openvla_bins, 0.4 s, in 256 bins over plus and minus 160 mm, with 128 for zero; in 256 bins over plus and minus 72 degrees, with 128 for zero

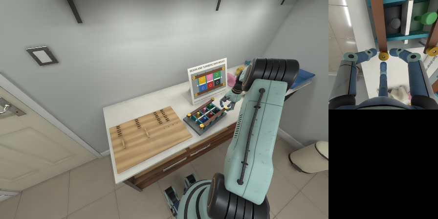R 463 -18 815, 1 66 75, 0 -75 66, 34, tips 0 -25 146, 21 13 147, -22 13 146. Base. Head -26 49. Camera 1485, 0 -66 -75

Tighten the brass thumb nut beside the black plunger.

128 128 128 128 127 127 45 128 132 128 125 126 128 131 126 128 128 128 128 128 128
